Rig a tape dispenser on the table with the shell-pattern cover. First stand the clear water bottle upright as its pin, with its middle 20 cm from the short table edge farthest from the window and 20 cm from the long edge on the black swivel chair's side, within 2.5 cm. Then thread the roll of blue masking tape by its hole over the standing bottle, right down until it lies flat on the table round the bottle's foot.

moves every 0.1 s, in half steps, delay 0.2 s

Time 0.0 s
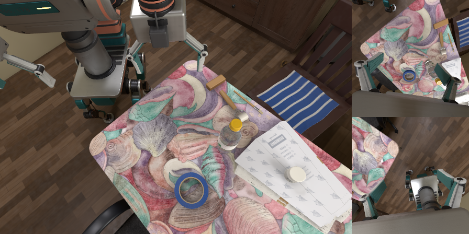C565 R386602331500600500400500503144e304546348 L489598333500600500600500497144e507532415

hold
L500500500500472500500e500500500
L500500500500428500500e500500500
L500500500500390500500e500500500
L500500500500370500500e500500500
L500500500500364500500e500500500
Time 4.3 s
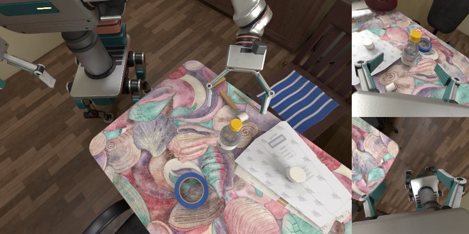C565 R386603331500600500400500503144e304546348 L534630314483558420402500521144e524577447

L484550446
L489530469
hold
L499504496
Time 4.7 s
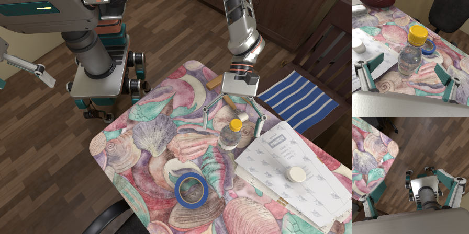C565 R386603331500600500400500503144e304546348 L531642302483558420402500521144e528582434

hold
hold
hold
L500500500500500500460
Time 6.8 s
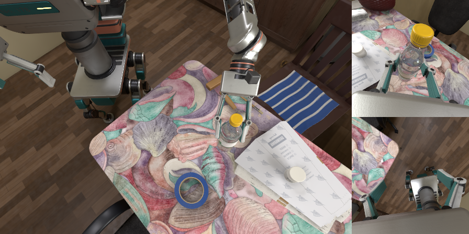C565 R386602331500600500400500503144e304546348 L530634300483558420402500521059e528580434

hold
hold
L474498502499508501500
L445498503499516501500
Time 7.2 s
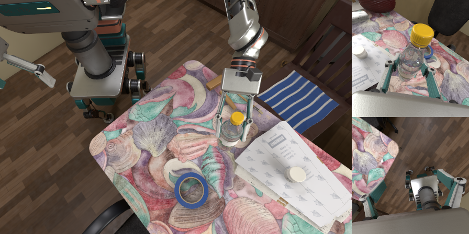C565 R386602331500600500400500503144e304546348 L530633300483558420402500521059e528580434

L409498504500526500500
L387498504500534500500
L374498505500538500500
L370498506500540500500
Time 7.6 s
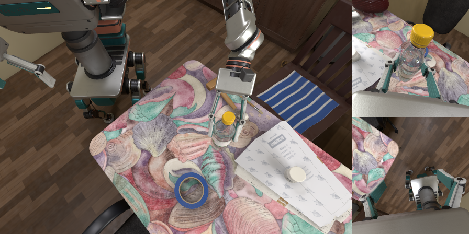C565 R386602331500600500400500503144e304546348 L523633300477557421404500528059e528581434

L367498506500540500500
L367498506500540500500
L367498506500540500500
L368498507500540500500
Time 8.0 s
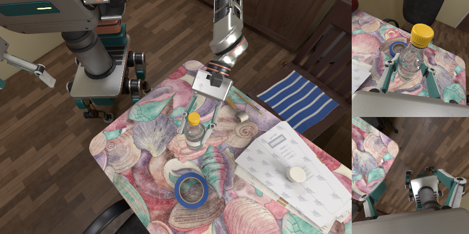C565 R386602331500600500400500503144e304546348 L501633301460557429413500549059e528583431

L373502506499540501500
L382510508500536500500
L408526505500528500500
L435542504500520500500
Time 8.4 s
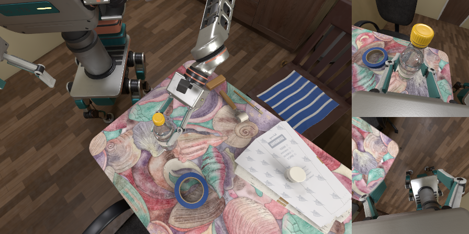C565 R386602331500600500400500503144e304546348 L478633302444558440427500569059e529586423

L465548504
L483546503
L496530501
hold
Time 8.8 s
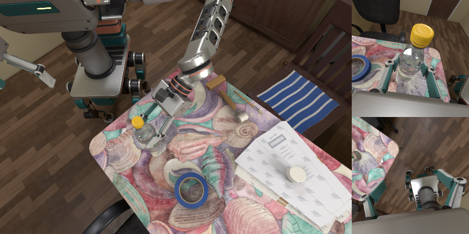C565 R386602331500600500400500503144e304546348 L464639302436558449438500578059e529590416

hold
hold
L501500501500502500540
L503500503500502500540
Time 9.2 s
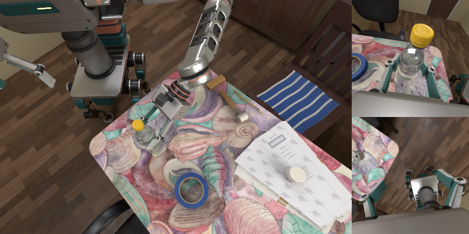C565 R386602331500600500400500503144e304546348 L464643302436557449438500578059e529590416

L503500503500500500540
L506500503500500500540
L514502512500500500540
L529502522500500500540
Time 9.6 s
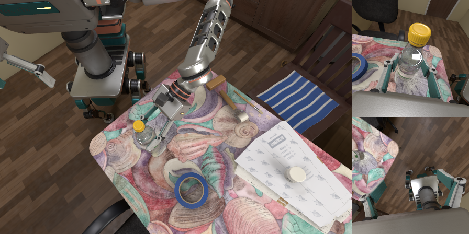C565 R386602331500600500400500503144e304546348 L464643303436557449438500579075e529590416

L554500536500498500529e501484547
L577500542
L594502520500494500500
L601506489501490501500
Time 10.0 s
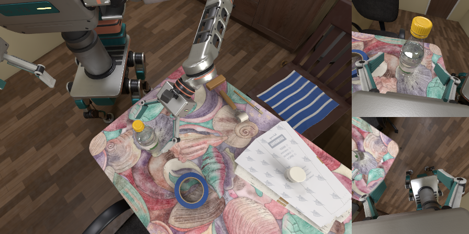C565 R386603331500600500400500503144e304546348 L468644306436557449438500579144e529588420

L603508451501486501500
L602510427500482500500
L596510410500478500500
L588512398500474500500
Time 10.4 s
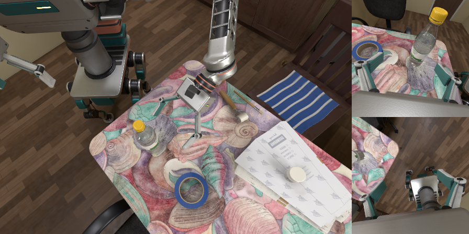C565 R386603331500600500400500503144e304546348 L485644306438557446434500575144e529588423

L576514391500470497500
L563516389500468497500
L544512405499470499500
L528510426499476499500
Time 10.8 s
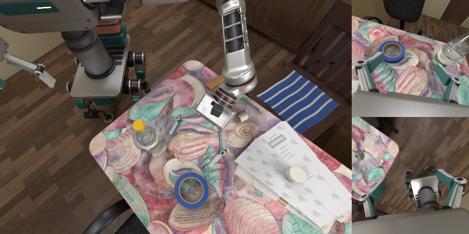C565 R386603331500600500400500503144e304546348 L501646289446557438425499566144e529593412

L515506455499484499500
hold
hold
hold
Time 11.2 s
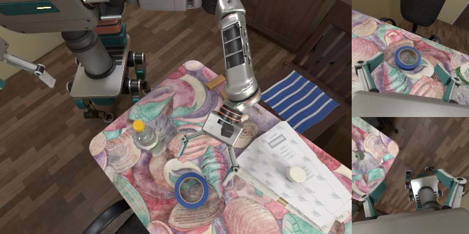C565 R386602331500600500400500503144e304545348 L507649276455557431416500554144e528597403

hold
L490516487
L481532477
L470550463
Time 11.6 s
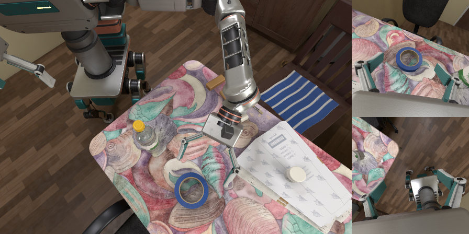C565 R386602331500600500400500503144e304546348 L508648275457557430415500553144e527597403

L468558458
L465560458
L471560464
L479550473
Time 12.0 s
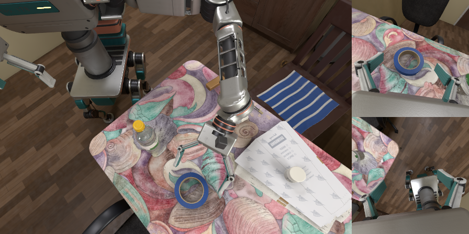C565 R386603331500600500400500503144e304546348 L503656269456557431415500553144e526601397

L488542481
L494524491
hold
hold
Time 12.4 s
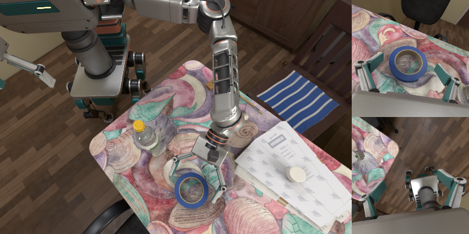C565 R386602331500600500400500503144e304546348 L499665264456557431415500553144e523606391

L500500500
hold
hold
L500500500500500500460
L500500500500500500460
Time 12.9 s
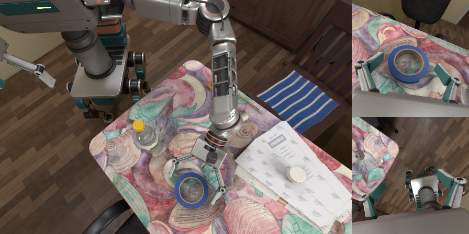C565 R386602331500600500400500503144e304546348 L499666264457557430415500553144e523606391

L500500500500500500460
L500500500500500500460
L500502500500500500490
L500500500500500500490
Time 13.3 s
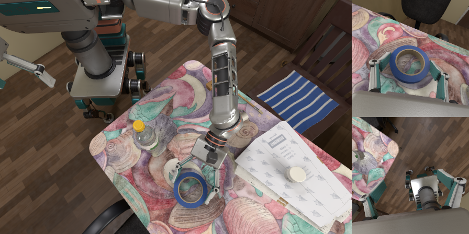C565 R386602331500600500400500503144e304545348 L499666264457557430415500553111e523606391

L500486500500500500490
L499460501e507476507
L494424506500502500500
L487394515500508500500
L480378525500512500500
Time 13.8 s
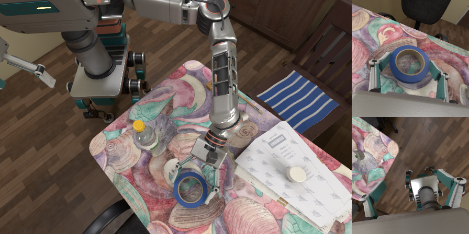C565 R386603331500600500400500503144e304546348 L499664264457557430415500553111e523605391

L474374531501516501500
L473372532501516501500
L470372532500518500500
L470372535500518500500
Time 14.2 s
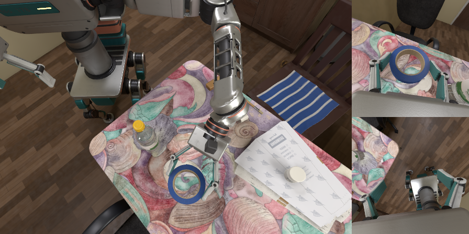C565 R386602331500600500400500503144e304546348 L496645267453557433418500557111e526598395

L465374542500518500500
L457384550500518500500
L447396563499518501500
L435418577499518501500
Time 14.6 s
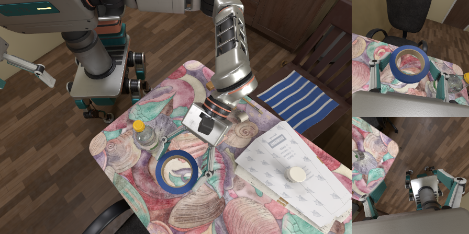C565 R386602331500600500400500503144e304546348 L491623273447558438424500565111e526594398

L423444591501518501500
L418468596501518501500
L416492597501516501500
L423504588501514501500
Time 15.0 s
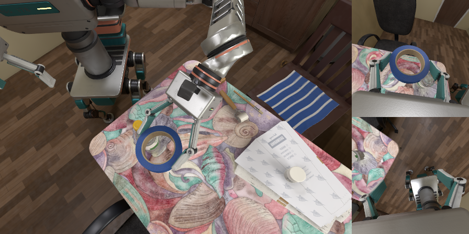C565 R386602331500600500400500503144e304546348 L480607286441557443431501572111e528591404

L438510571501510501500
L458508549
hold
L493504510
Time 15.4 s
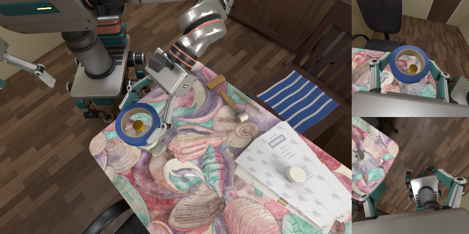C565 R386602331500600500400500503144e304546348 L467606301437558448437500578111e529590414

L499502501500502500500
hold
hold
L504526496
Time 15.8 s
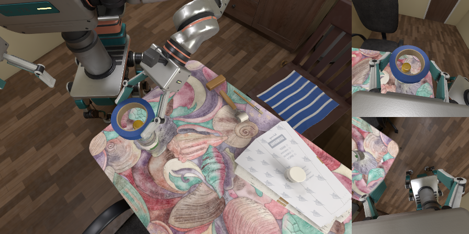C565 R386602331500600500400500503144e304546348 L464607304436558449438500578111e529589416

L507552493
L507578493
L504588496
L501594499
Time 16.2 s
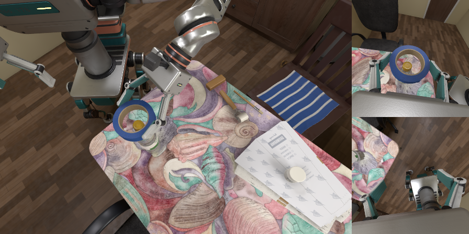C565 R386602331500600500400500503144e304546348 L465611304436558450438500579111e529589417

L501596501
L501598501
L501598501
L500596500
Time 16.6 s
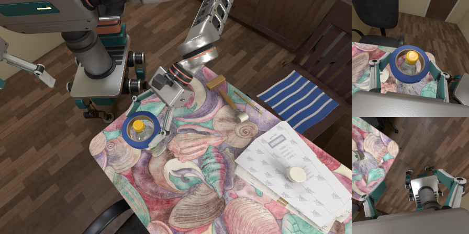C565 R386602331500600500400500503144e304546348 L465627303436557450438500579111e529590418

L500596500
L500596500
L501596501
L500590500
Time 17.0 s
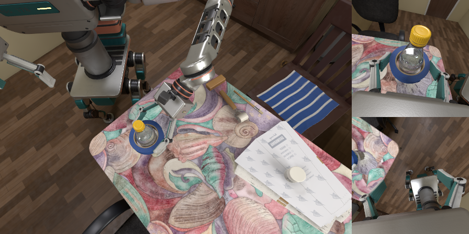C565 R386602331500600500400500503144e304546348 L465644303435557449438500579111e529591416

L501582501
L501566501
L499548501
L500530500
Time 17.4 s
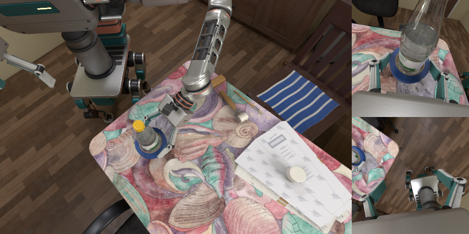C565 R386602331500600500400500503144e304546348 L465660303435557449438500579111e529594413

hold
hold
hold
L500502503500500500533
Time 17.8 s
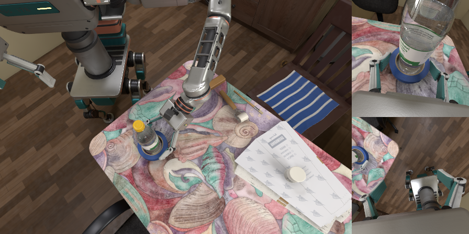C565 R386602331500600500400500503144e304546348 L465666303436557449438500579111e529595411

hold
hold
L500502500
hold
hold
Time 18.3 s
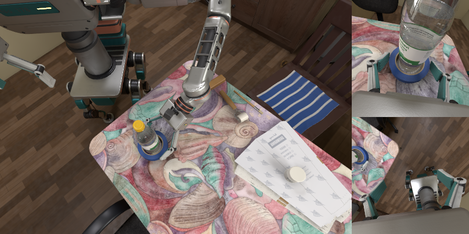C565 R386603331500600500400500503144e304546347 L465667303436557449438500579128e529595411

L501496501
L513484510
L526466522
L545446535
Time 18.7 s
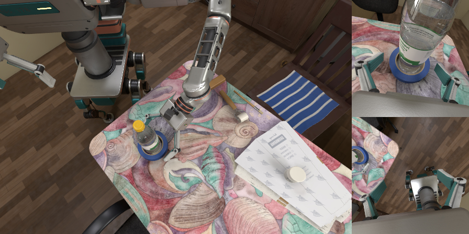C565 R386602331500600500400500503144e304546348 L466666303436557449438500579144e529595411

L557432545
L566424551
L568422554
L568420554
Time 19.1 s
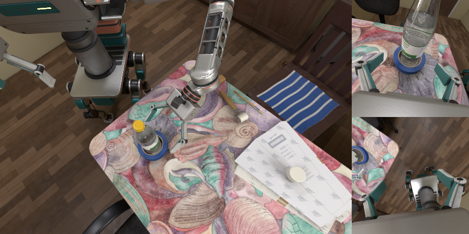C565 R386602331500600500400500503144e304546348 L473657310436558449438500578144e529591419

L567424552
L557432545
L546446536e492492544
L526466522e495502527
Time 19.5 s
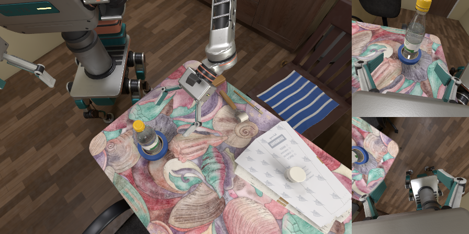C565 R386602331500600500400500503144e304546348 L485643319436557449438501578144e528583432

L513486510
hold
hold
hold
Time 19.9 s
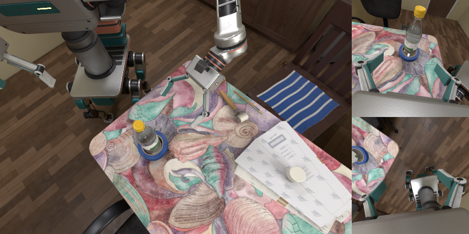C565 R386603331500600500400500503144e304546347 L490638323436557449438500578144e527582438

L500500500
hold
hold
hold
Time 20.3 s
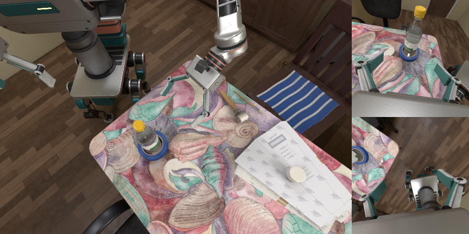C565 R386602331500600500400500503144e304546348 L490638323436557449438500579144e527582438

hold
hold
hold
hold
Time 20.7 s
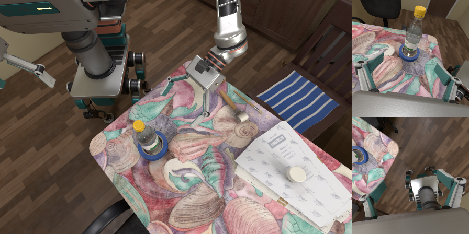C565 R386602331500600500400500503144e304546348 L490638323436557449438500579144e527582438

done
